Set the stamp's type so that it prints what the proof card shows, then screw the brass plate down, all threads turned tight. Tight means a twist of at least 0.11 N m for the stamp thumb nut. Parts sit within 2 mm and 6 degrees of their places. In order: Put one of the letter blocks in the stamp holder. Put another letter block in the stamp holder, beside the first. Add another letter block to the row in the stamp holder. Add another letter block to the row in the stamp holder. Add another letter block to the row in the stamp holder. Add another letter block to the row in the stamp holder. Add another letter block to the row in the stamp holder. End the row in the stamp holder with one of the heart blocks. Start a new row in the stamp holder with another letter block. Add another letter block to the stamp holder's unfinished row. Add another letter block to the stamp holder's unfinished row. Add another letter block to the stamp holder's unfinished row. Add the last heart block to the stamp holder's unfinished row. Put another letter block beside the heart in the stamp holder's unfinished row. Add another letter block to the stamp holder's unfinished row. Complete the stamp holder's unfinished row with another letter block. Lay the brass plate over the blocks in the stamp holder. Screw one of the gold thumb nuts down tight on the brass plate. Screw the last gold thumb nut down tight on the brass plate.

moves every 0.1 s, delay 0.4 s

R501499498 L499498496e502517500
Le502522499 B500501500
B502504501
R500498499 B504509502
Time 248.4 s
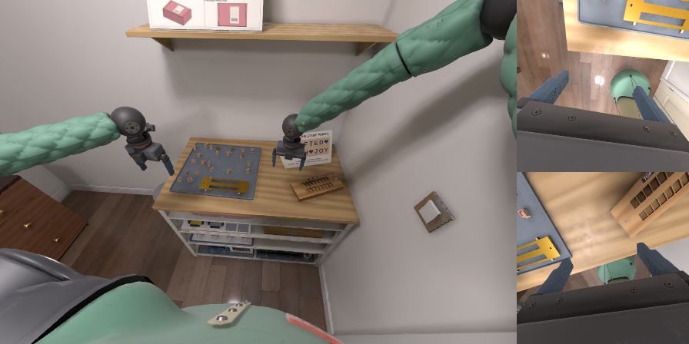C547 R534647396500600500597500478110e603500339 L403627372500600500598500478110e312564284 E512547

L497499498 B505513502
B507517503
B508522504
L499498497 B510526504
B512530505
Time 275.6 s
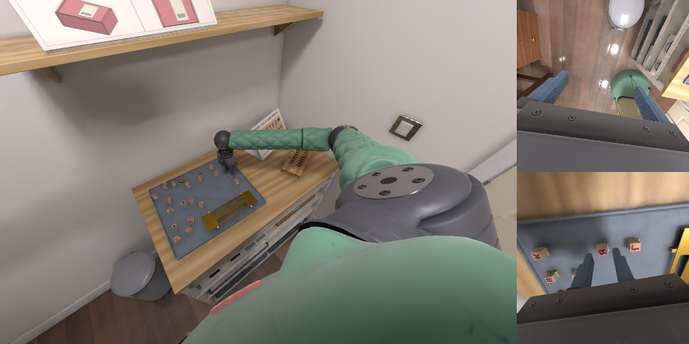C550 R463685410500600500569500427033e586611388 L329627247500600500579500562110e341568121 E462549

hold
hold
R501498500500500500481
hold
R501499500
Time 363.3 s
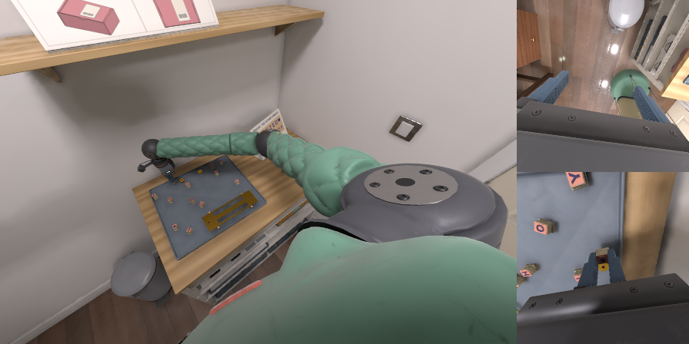C550 R389683396500600500430500571018e516614389 L330627247500600500579500562110e342568120 E462549

R562499519499519500500
R564499519499523500500
R563499519500527500500
R564499520500531499500
R563499520499532500500e551495496
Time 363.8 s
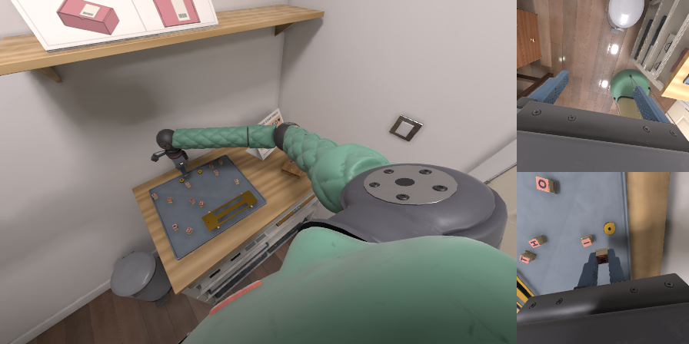C550 R409676402500600501442499581018e536611394 L330627247500600500579500562110e342568120 E462549

R564499520500534500500
R564499519500534500500
R563500519500534500500
R565500521500535500500
R562499519499534500500
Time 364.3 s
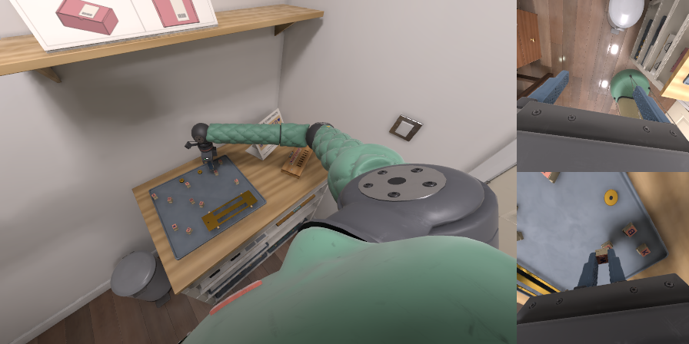C550 R443676413500600500491500600018e568610393 L329627246500600500579500562110e341568120 E462549

R563499520499535500500e543482489
R564499520500535500500
R562499519500534500500
R563500518500534499500
R563499520500534499500
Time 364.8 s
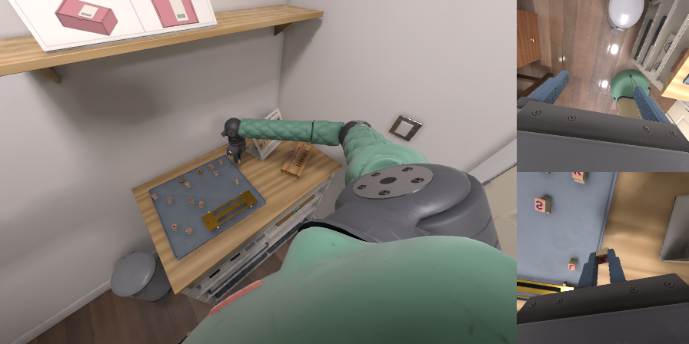C550 R477676423500600500553500585018e597604386 L329627246500600500579500562110e341568120 E462549

R562499519500533500500
R564499519500534500500
R563498519500532500500
R564498520500531500500
R563498519501527500500
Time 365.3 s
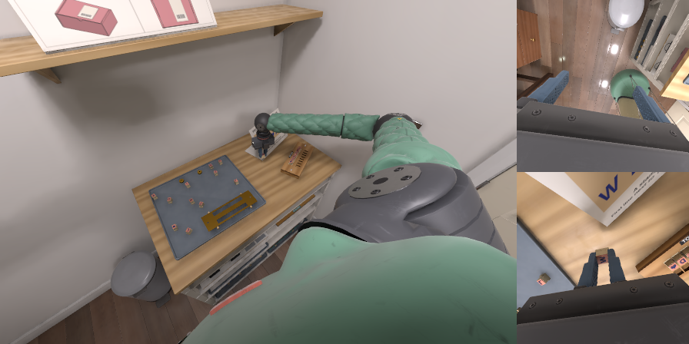C550 R510676434500600500594500534018e620592378 L329627246500600500579500562110e340568120 E462549

R563499519501523500500
R560499518500518500500
R558499517500515500500
R546500514500510500500
R534502510500506499500
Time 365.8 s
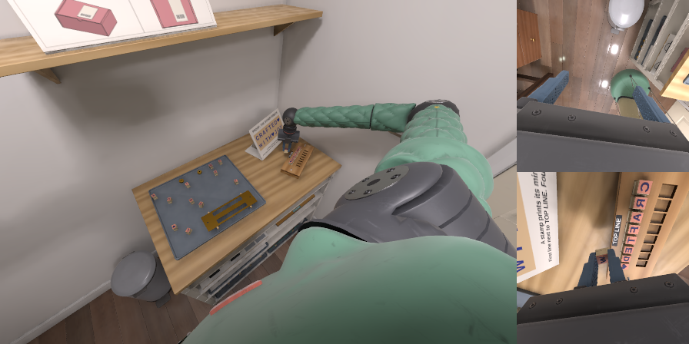C550 R545676445500600500597500476018e636575370 L328627246500600500579500562110e340568120 E462549

R520505505500504499500
R510506502
R504504500
R501501499
hold
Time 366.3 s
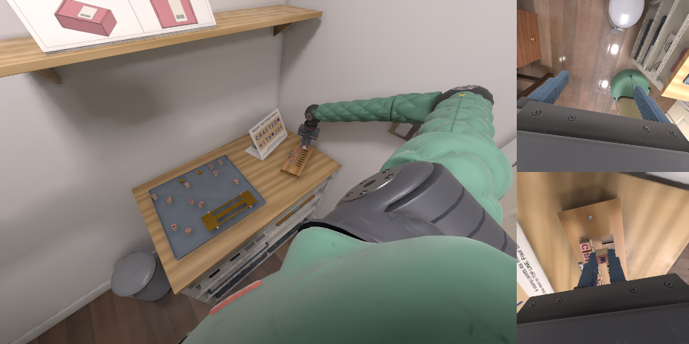C550 R572677454500600500588500453018e642565366 L328627247500600500579500562110e340568121 E462549

hold
hold
hold
R499498498
R498498497
hold
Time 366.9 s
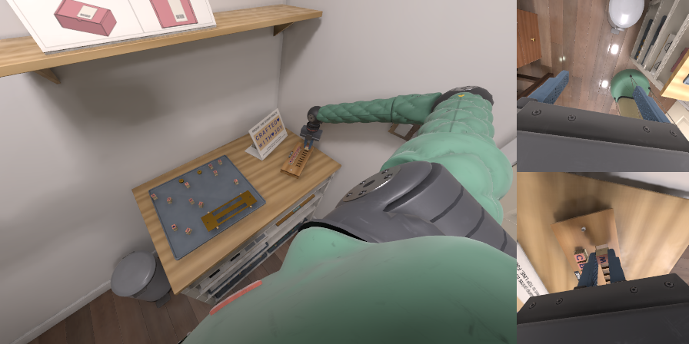C550 R575680454500600500587500451018e643565366 L328627247500600500579500562110e340568121 E462549

hold
R500501499
R500504499
R499507499
R500508499
R500506499
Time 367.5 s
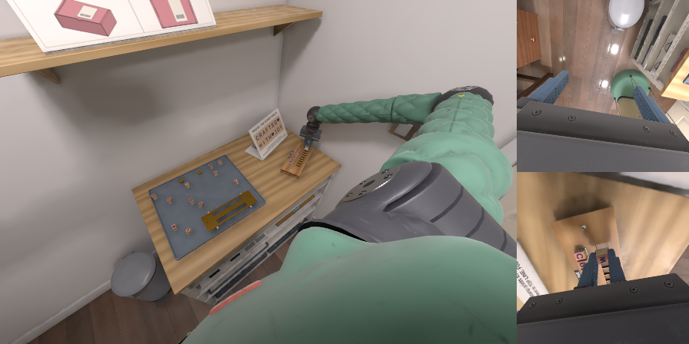C550 R574680454500600500587500451018e643565366 L328627247500600500579500562110e340568121 E462549

R500504499
R500503498
R500503498
R500504499
R500504499
